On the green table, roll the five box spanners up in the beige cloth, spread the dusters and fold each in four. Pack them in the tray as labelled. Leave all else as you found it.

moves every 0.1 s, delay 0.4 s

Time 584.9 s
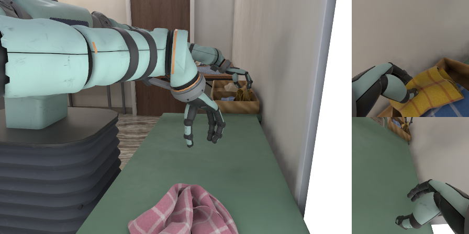C517 R511550381495600497580506560046t513510604i518569605m503569605e450501308 L570554530528594482406530515003t512466603i518450605m503449604e466502555

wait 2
L495490498503500504500
L493482496506499509500
L492480495506499511500
L491480495506499510500
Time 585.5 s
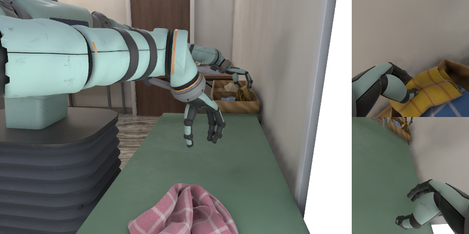C517 R511550381495600497580506560046t513510604i518569605m503569605e451501308 L570554530528594481406531515003t512466603i518450605m503449604e466503555

L491482488505500510500
L491485481502500509500
L491487477501500509500
L491488476502500509500
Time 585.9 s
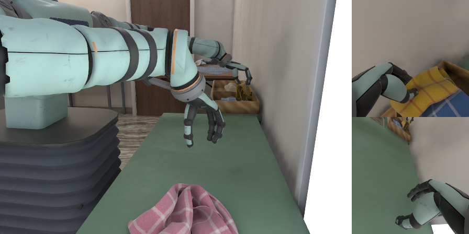C517 R511550381495600497580506560046t513510604i518569605m503569605e451501308 L567547529516598489403517515003t512466603i518450605m503449604e467495555

L492493471501500507500e512496492
L494498466500500505500
L494500463501500505500
L494501463501500505500
